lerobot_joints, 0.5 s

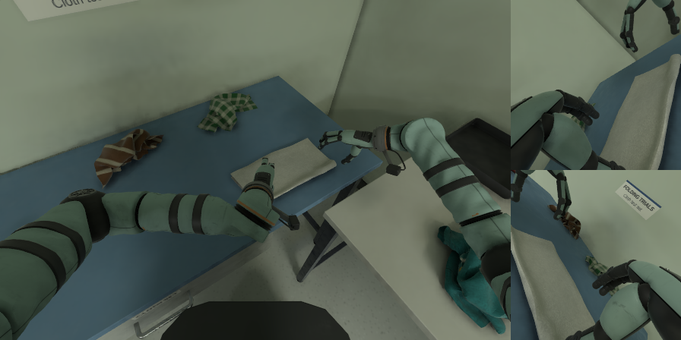R joints 32 42 -16 81 112 -70 -38, 548 -220 901, 17 33 -93, 43 82 37, 65, tips 13 0 105, 18 78 105, 3 78 105. L joints 56 23 -75 112 30 -110 121, 447 -30 902, 38 -5 -92, -92 12 -38, 65, tips 12 0 105, 18 -78 105, 3 -78 105. Torso joints 280. Base. Head 0 48. Camera 116 -2 1399, 60 0 -80, 0 -100 0
{"right_j1.pos": 32.4, "right_j2.pos": 41.9, "right_j3.pos": -16.1, "right_j4.pos": 80.9, "right_j5.pos": 112.4, "right_j6.pos": -70.1, "right_j7.pos": -38.0, "right_grip.pos": 81, "right_thumb_x.pos": 12.8, "right_thumb_y.pos": 0.3, "right_thumb_z.pos": 104.5, "right_index_x.pos": 17.8, "right_index_y.pos": 77.6, "right_index_z.pos": 105.3, "right_middle_x.pos": 3.3, "right_middle_y.pos": 78.0, "right_middle_z.pos": 105.0, "left_j1.pos": 55.8, "left_j2.pos": 23.5, "left_j3.pos": -75.2, "left_j4.pos": 112.1, "left_j5.pos": 29.7, "left_j6.pos": -109.5, "left_j7.pos": 120.6, "left_grip.pos": 81, "left_thumb_x.pos": 12.3, "left_thumb_y.pos": -0.2, "left_thumb_z.pos": 104.5, "left_index_x.pos": 17.7, "left_index_y.pos": -77.9, "left_index_z.pos": 105.5, "left_middle_x.pos": 3.2, "left_middle_y.pos": -78.3, "left_middle_z.pos": 105.3, "t1.pos": 279.8, "forward.pos": 0.0, "left.pos": 0.0, "turn_left.pos": 0.0, "pan.pos": 0.0, "tilt.pos": 48.1}

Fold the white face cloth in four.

{"right_j1.pos": 43.2, "right_j2.pos": 42.0, "right_j3.pos": -21.4, "right_j4.pos": 72.8, "right_j5.pos": 122.6, "right_j6.pos": -85.9, "right_j7.pos": -40.1, "right_grip.pos": 80, "right_thumb_x.pos": 12.9, "right_thumb_y.pos": 0.9, "right_thumb_z.pos": 104.5, "right_index_x.pos": 17.8, "right_index_y.pos": 77.8, "right_index_z.pos": 105.3, "right_middle_x.pos": 3.3, "right_middle_y.pos": 78.2, "right_middle_z.pos": 105.0, "left_j1.pos": 65.5, "left_j2.pos": 31.4, "left_j3.pos": -75.2, "left_j4.pos": 111.8, "left_j5.pos": 37.9, "left_j6.pos": -89.7, "left_j7.pos": 106.7, "left_grip.pos": 81, "left_thumb_x.pos": 12.4, "left_thumb_y.pos": -0.3, "left_thumb_z.pos": 104.6, "left_index_x.pos": 17.7, "left_index_y.pos": -77.7, "left_index_z.pos": 105.4, "left_middle_x.pos": 3.3, "left_middle_y.pos": -77.7, "left_middle_z.pos": 105.2, "t1.pos": 279.4, "forward.pos": 0.0, "left.pos": -0.1, "turn_left.pos": 0.0, "pan.pos": -0.1, "tilt.pos": 48.1}
